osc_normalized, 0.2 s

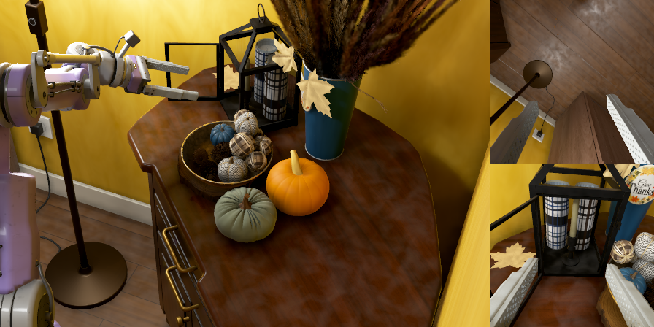R 430 -652 122, -12 -92 -38, -99 13 0, 80. L 530 -87 261, 0 0 -100, 0 100 0, 80. Camera -895 -207 1235, 66 -29 -70, -39 -92 2

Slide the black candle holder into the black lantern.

[0.009, 0.047, 0.021, 0.000, 0.000, 0.000, -1.00, 0.000, 0.000, 0.000, 0.000, 0.000, 0.000, -1.00]
